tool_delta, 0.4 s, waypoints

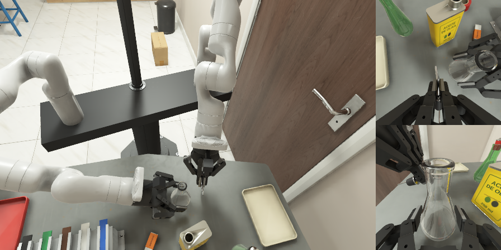R 18 646 224, 92 39 6, 7 0 -100, 62. L 83 598 264, -3 86 -51, -100 0 5, 5. Camera 680, 5 78 62, 100 -7 0

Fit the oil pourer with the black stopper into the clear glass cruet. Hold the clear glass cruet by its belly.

R500500500500500500490 L518502471486527518495
